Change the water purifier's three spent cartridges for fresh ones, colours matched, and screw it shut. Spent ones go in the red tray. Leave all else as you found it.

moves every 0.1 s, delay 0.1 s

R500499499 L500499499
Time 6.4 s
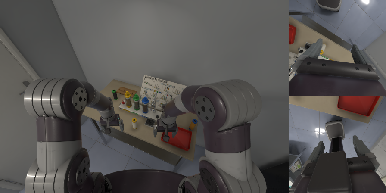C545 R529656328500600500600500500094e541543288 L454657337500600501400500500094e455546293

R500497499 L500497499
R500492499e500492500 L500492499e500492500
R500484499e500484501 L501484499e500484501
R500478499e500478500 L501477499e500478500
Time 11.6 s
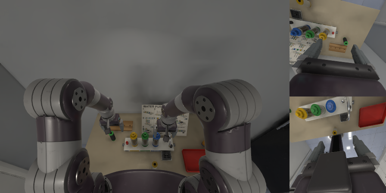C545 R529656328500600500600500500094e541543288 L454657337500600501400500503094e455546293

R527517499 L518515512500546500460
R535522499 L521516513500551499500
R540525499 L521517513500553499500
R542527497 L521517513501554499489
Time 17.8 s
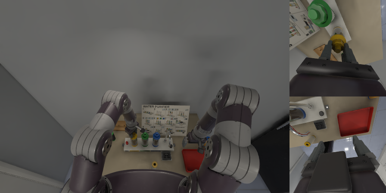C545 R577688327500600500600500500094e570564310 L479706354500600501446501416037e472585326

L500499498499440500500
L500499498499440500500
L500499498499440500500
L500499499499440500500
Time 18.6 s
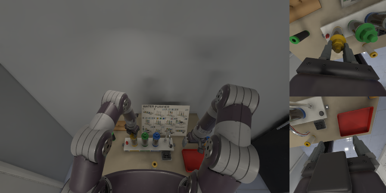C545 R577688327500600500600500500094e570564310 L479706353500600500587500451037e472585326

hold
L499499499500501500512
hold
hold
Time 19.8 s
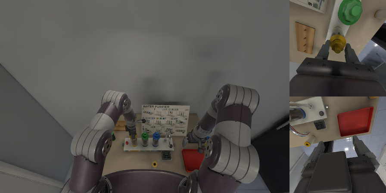C545 R577688327500600500600500500094e570564310 L479706353500600500505500400049e472585326

L499499499500560499500
Re500500500 L499499499500560499500e501499503
L499500499500561499500
L499500499501560499500
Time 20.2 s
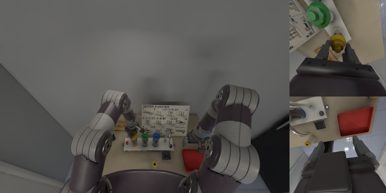C545 R577689327500600500600500500094e570564310 L479706354500600499425500434049e472585326

L500499499501560499500
L500499499500560500500
L499499499500561500500
L499499499500561500500
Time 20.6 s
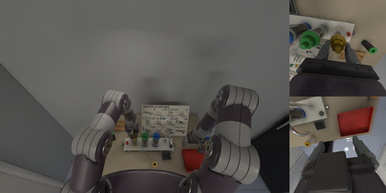C545 R577689327500600500600500500094e570564310 L479706354500600500401500517049e472585326

L499499499500561499500
L499500499500561499500
L499500499500561499500
L499499499500561500500
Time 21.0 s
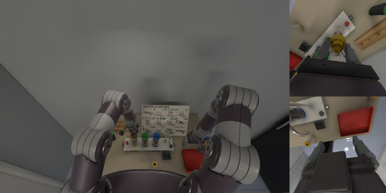C545 R577689327500600500600500500094e570564310 L479706354500600500452500588049e472585326

L499499499501561500500
L499499499501547499500
L499499498500523499500
L499499499500506500460
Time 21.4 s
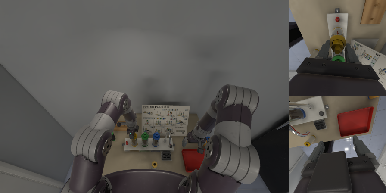C545 R577689327500600500600500500094e570564310 L478706354500600500525500597049e472585326

L499500499500500500460
L500500499500499500463
hold
L499500499500487500500
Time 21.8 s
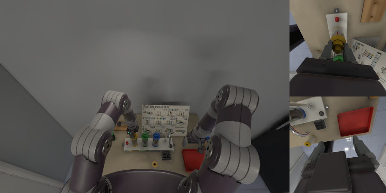C545 R577689327500600500600500500094e570564310 L479706354500600500526500597036e472585326

L500499499500463500500
L500499499500445501500
L499499499500440501500
L499499499500440501500
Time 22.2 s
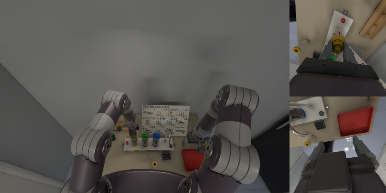C545 R577689327500600500600500500094e570564310 L479706354500600500469500595036e472585326

L499499500500439501500
L499499500500439501500
L499499500500439501500
L499499500500440501500
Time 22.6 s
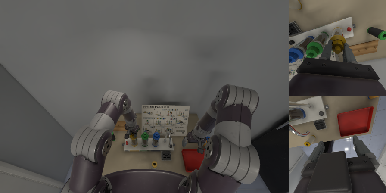C545 R577689327500600500600500500094e570564310 L478706354500600500406500535036e471585326

L499499500500440501500
L499499500500440501500
L498499500500440500500
L498499500500439500500
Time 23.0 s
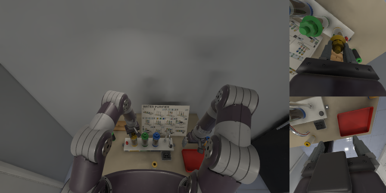C545 R577689327500600500600500500094e570564310 L479706354500600500414500449036e472585326

L498499500500439501500
L498499500500439501500
L498500500499439501500
L498500499499439501500
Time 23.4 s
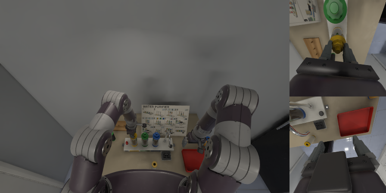C545 R577689327500600500600500500094e570564310 L479706354500600500486500401036e471585326

L498500499499440500500
L498499499499439500500
L498499499499439501500
L498499498499452500500
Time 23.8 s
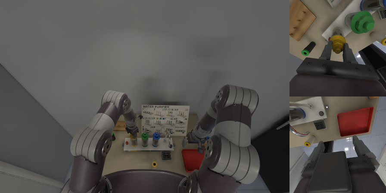C545 R577689327500600500600500500094e570564310 L479706354500600500569500427036e471585326

L498500498500477500500
hold
L498500498500499500500
hold
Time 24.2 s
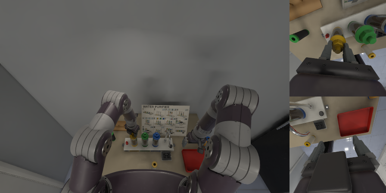C545 R577689327500600500600500500094e570564310 L479706354500600500588500452036e471585326

hold
L498500498499500500512
hold
hold
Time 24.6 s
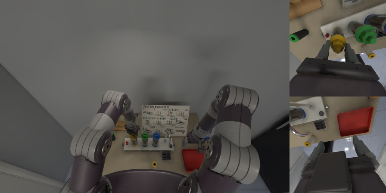C545 R577689327500600500600500500094e570564310 L478706353500600500588500453048e471585326

hold
L500499499500513500500
L500499499500537499500
L500499499500554499500
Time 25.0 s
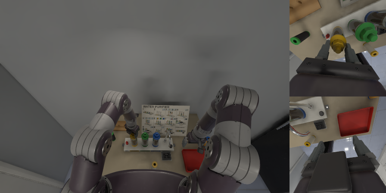C545 R577689327500600500600500500094e570564310 L479706354500600500580500441048e472585326

L499499499501560499500
L499499499501561499500
L499499499500561499500
L499499499500561500500
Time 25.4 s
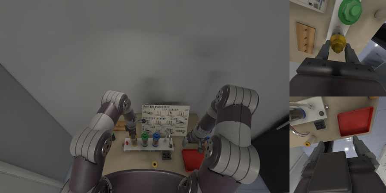C545 R577689327500600500600500500094e570564310 L479706354500600500505500400048e472585325

L499499499500560500500
L499499499500560499500
L499500499500561499500
Re500500499 L499500499500560499500e501500504
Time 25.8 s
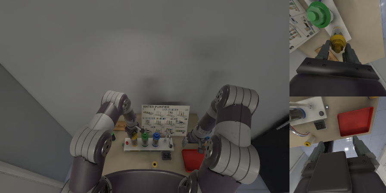C545 R577689327500600500600500500094e570564310 L478706354500600500425500434048e471585325

L500499499500560500500
L499499499500561500500
L499500499500561499500
L499499499500560499500
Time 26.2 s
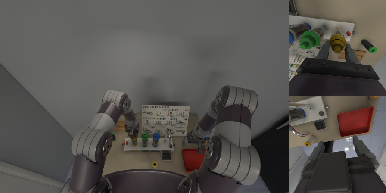C545 R577689327500600500600500500094e570565309 L478706354500600500402500517048e472585326

L499499499500561500500
L500499499500560500500
L500499499500560499500
L499499499500561499500
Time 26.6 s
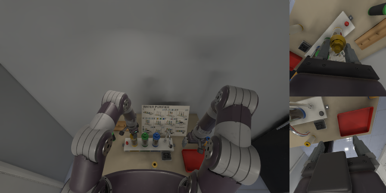C545 R577689327500600500600500500094e570565309 L479706354500600500452500588048e472585326

L499500499500560499500
L499500499500547500500
L499499498501523500500
L499499498501506500460
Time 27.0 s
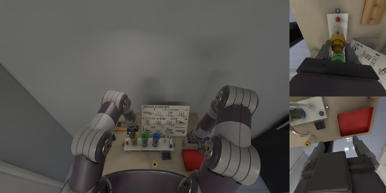C545 R577689327500600500600500500094e570565309 L479706354500600499525501597048e472585326

L499499499500500500460
L499499499500500500463
hold
L499499499500486500500
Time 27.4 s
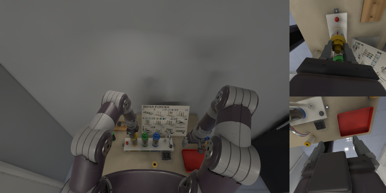C545 R577689327500600500600500500094e570565309 L478706354500600500527500596037e472585326

L499499499500462500500
L499499499500445500500
L499499499500440501500
L499499499500440501500
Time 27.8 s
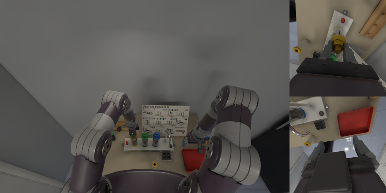C545 R577689327500600500600500500094e570565310 L478706354500600500469500595037e471585326

L499499500500440501500
L499499500500439500500
L499499500500440500500
L499499500500440501500
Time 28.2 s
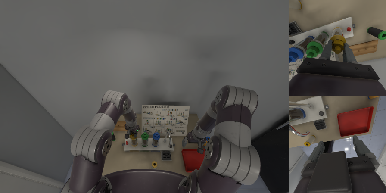C545 R577689327500600500600500500094e570565310 L478706354500600500406500535037e471585326

L499499500500439501500
L499499500500439500500
L498499500500439500500
L498499500500439501500
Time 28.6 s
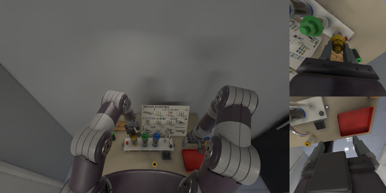C545 R577689327500600500600500500094e570565310 L479706354500600500414500449037e472585326

L498499500500439501500
L498499500500440501500
L498499499500439501500
L498499499499439501500
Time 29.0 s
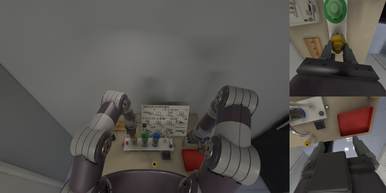C545 R577689327500600500600500500094e570565310 L479706354500600500486500401037e471585326

L498499499499439501500
L498499499499439501500
L498499499499439501500
L498499499499453500500
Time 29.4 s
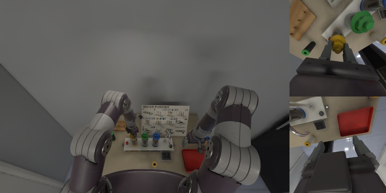C545 R577689327500600500600500500094e570565310 L479706354500600500569500427037e471585326

L498499499500476500500
hold
hold
hold
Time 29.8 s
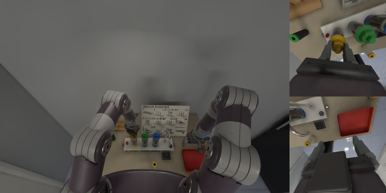C545 R577689327500600500600500500094e570565309 L478706354500600500588500453037e471585326

L498499499500500500512
hold
hold
hold
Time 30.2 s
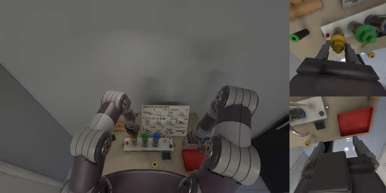C545 R577689327500600500600500500094e570565309 L478706354500600500588500453049e472585326

L500499498500513500500
L500499498500537500500
L500500499500554499500
L499500499500560499500
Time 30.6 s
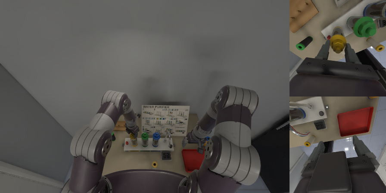C545 R577689327500600500600500500094e570565309 L479705354500600500566500425049e472585325

L499499499500560499500
L499499499500561499500
L499499499500560500500
L499499499500561500500
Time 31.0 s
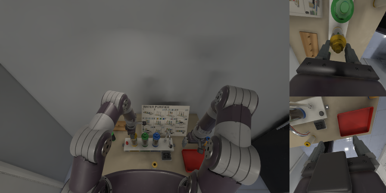C545 R577689327500600500600500500094e570565309 L479706354500600500483500401049e472585325

L500499499500561499500
L499500499500561499500
L499499499500560499500
L499499499500560500500
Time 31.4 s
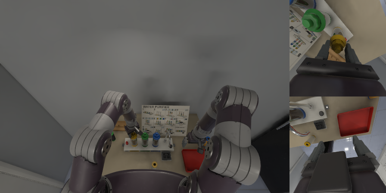C545 R577689327500600500600500500094e570565309 L478706354500600500412500452049e471585325

L499499499500560500500
L499499499500560499500
L499499499500560499500
L499500499500560500500
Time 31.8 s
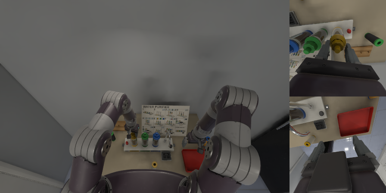C545 R577689327500600500600500500094e570565309 L478705354500600500408500538049e471585325

L500500498500561500500
L500499498500561499500
L499499499500561499500
L499499499500560500500
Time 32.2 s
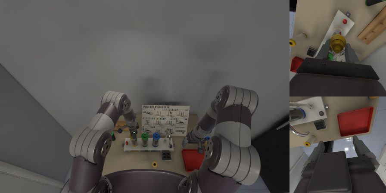C545 R577689327500600500600500500094e570565309 L479706354500600500473500596049e471585325

L499500499500547500500
L499499499501523499500
L499499499501506499460
L499499499500500500460
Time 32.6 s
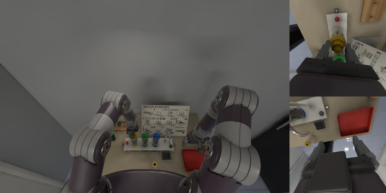C545 R577689327500600500600500500094e570565309 L478706354500600500526500596049e471585325

L499499499500500500460
L499499499500500500490
L500499499500486501490
L499499499500462501490
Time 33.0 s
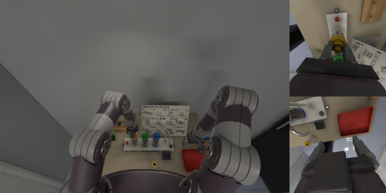C545 R577689327500600500600500500094e570565309 L478706354500600500524500597036e471585325

L499499499500446501500
L500498499500441501500
L499498499500440501500
L499498500500440501500
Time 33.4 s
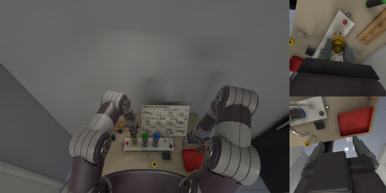C545 R577689327500600500600500500094e570565310 L479705354500600500449500586036e471585325

L499498500500439501500
L499498500500439501500
L499498500500439501500
L499498500500439501500
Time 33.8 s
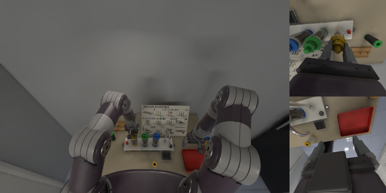C545 R577689327500600500600500500094e570565310 L479705354500600500401500514036e471585325

L499497500500439501500
L498497500500439501500
L498497500500440501500
L498497500500439501500
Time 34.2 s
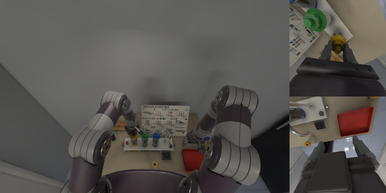C545 R577689327500600500600500500094e570565310 L479705354500600500427500431036e471585325

L498497500499439501500
L498497500499439501500
L498496499499440501500
L498496499499439500500
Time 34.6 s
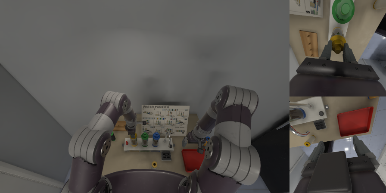C545 R577689327500600500600500500094e570565310 L479705354500600500508500400036e471585325

L498496499499439500500
L498496499499439501500
L498496499499452500500
L498498498500476500500
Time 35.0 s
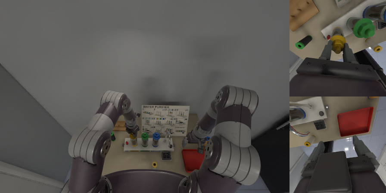C545 R577689327500600500600500500094e570565309 L478704354500600499582500443036e471584324

hold
hold
hold
hold
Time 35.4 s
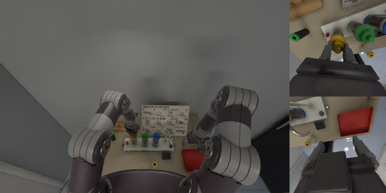C545 R577689327500600500600500500094e570565309 L478704354500600500588500453036e471584325

hold
L500499498
hold
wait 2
R496491500500501500500 L499489499
